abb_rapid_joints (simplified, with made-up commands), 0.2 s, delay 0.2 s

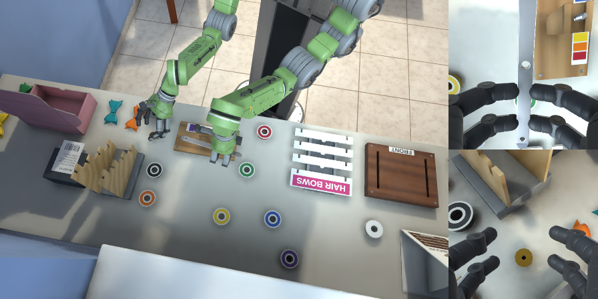R joints -7 -17 38 90 10 -88 138, 575 -198 69, 62 -17 -77, -27 -96 0, 57, tips 18 -36 147, 18 37 147, -18 37 147, -18 -36 147. L joints -14 -5 80 39 62 -151 93, 521 90 154, 0 0 -100, -96 -28 0, 9, tips 18 13 129, 18 -12 130, -18 -12 129, -18 13 129. Torso joints 686. Base. Camera 794 267 1013, -30 -20 -93, -56 83 1
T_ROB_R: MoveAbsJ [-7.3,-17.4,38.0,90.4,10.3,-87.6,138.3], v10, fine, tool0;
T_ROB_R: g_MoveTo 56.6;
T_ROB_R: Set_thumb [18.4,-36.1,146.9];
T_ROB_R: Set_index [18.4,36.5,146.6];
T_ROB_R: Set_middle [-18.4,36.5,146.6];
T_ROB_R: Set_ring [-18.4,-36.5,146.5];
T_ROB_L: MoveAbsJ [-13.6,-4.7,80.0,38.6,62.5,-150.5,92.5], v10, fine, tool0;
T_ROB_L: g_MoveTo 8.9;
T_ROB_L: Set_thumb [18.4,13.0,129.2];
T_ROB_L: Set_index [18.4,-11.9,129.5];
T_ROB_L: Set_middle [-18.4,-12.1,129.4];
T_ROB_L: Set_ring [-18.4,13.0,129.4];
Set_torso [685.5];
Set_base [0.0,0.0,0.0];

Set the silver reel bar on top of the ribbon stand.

T_ROB_R: MoveAbsJ [-7.3,-17.2,37.8,90.1,10.2,-87.3,138.1], v10, fine, tool0;
T_ROB_R: g_MoveTo 54.9;
T_ROB_R: Set_thumb [18.4,-33.2,146.9];
T_ROB_R: Set_index [18.4,33.6,146.5];
T_ROB_R: Set_middle [-18.4,33.6,146.5];
T_ROB_R: Set_ring [-18.4,-33.5,146.5];
T_ROB_L: MoveAbsJ [-13.6,-4.8,80.4,38.4,62.7,-150.7,92.7], v10, fine, tool0;
T_ROB_L: g_MoveTo 0.0;
T_ROB_L: Set_thumb [18.4,1.6,121.8];
T_ROB_L: Set_index [18.4,7.7,116.8];
T_ROB_L: Set_middle [-18.4,7.5,116.7];
T_ROB_L: Set_ring [-18.4,-7.8,116.7];
Set_base [0.1,0.1,0.0];
